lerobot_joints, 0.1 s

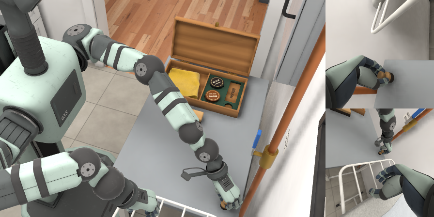R joints 149 49 46 113 57 -22 -54, 459 -234 174, -18 -10 -98, 86 47 -21, 30, tips 13 18 105, 17 61 106, 3 61 105, -11 61 102. L joints 104 -13 43 45 28 -13 -47, 674 -74 33, 12 7 -99, -82 57 -6, 14, tips 13 -24 104, 18 -51 105, 3 -51 105, -10 -54 102. Torso joints 590. Base. Camera 632 -554 1049, -20 59 -78, 94 34 1
{"right_j1.pos": 149.3, "right_j2.pos": 48.8, "right_j3.pos": 46.3, "right_j4.pos": 113.3, "right_j5.pos": 57.0, "right_j6.pos": -21.6, "right_j7.pos": -54.2, "right_grip.pos": 38, "right_thumb_x.pos": 12.8, "right_thumb_y.pos": 17.7, "right_thumb_z.pos": 104.5, "right_index_x.pos": 17.5, "right_index_y.pos": 60.7, "right_index_z.pos": 105.6, "right_middle_x.pos": 3.4, "right_middle_y.pos": 60.6, "right_middle_z.pos": 105.4, "right_ring_x.pos": -10.6, "right_ring_y.pos": 61.0, "right_ring_z.pos": 102.2, "left_j1.pos": 103.7, "left_j2.pos": -13.0, "left_j3.pos": 43.2, "left_j4.pos": 44.6, "left_j5.pos": 27.9, "left_j6.pos": -13.2, "left_j7.pos": -47.0, "left_grip.pos": 18, "left_thumb_x.pos": 13.0, "left_thumb_y.pos": -24.2, "left_thumb_z.pos": 104.3, "left_index_x.pos": 17.7, "left_index_y.pos": -50.6, "left_index_z.pos": 105.4, "left_middle_x.pos": 3.2, "left_middle_y.pos": -51.4, "left_middle_z.pos": 105.3, "left_ring_x.pos": -10.1, "left_ring_y.pos": -54.1, "left_ring_z.pos": 101.9, "t1.pos": 589.6, "forward.pos": 0.0, "left.pos": 0.0, "turn_left.pos": 0.0}

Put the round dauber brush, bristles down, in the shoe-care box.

{"right_j1.pos": 149.3, "right_j2.pos": 48.8, "right_j3.pos": 46.3, "right_j4.pos": 113.2, "right_j5.pos": 57.0, "right_j6.pos": -21.6, "right_j7.pos": -54.2, "right_grip.pos": 38, "right_thumb_x.pos": 12.8, "right_thumb_y.pos": 17.4, "right_thumb_z.pos": 104.9, "right_index_x.pos": 17.7, "right_index_y.pos": 61.5, "right_index_z.pos": 105.1, "right_middle_x.pos": 3.4, "right_middle_y.pos": 60.6, "right_middle_z.pos": 105.3, "right_ring_x.pos": -10.5, "right_ring_y.pos": 61.0, "right_ring_z.pos": 102.5, "left_j1.pos": 103.7, "left_j2.pos": -13.0, "left_j3.pos": 43.2, "left_j4.pos": 44.5, "left_j5.pos": 27.9, "left_j6.pos": -13.3, "left_j7.pos": -46.9, "left_grip.pos": 8, "left_thumb_x.pos": 13.0, "left_thumb_y.pos": -28.2, "left_thumb_z.pos": 104.3, "left_index_x.pos": 17.7, "left_index_y.pos": -45.6, "left_index_z.pos": 105.4, "left_middle_x.pos": 3.2, "left_middle_y.pos": -46.4, "left_middle_z.pos": 105.3, "left_ring_x.pos": -10.1, "left_ring_y.pos": -50.1, "left_ring_z.pos": 101.9, "t1.pos": 589.6, "forward.pos": 0.0, "left.pos": 0.1, "turn_left.pos": 0.0}
